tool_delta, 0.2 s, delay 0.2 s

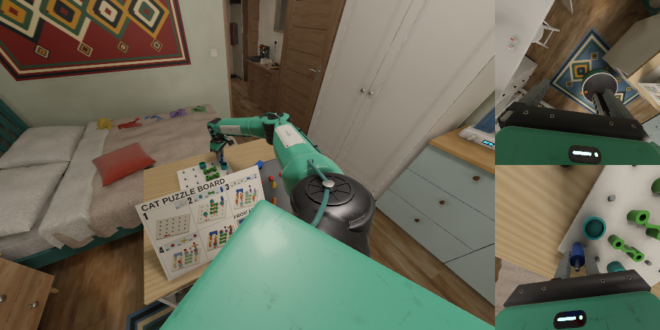R -160 641 752, -1 100 0, -40 0 -92, 25. L -644 249 -195, 0 100 0, 57 0 82, 110. Base. Head -55 43. Camera 696, 0 68 73, 100 0 0

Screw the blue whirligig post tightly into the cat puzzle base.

R501499501499500601495 L500500500500500500500 B500500500
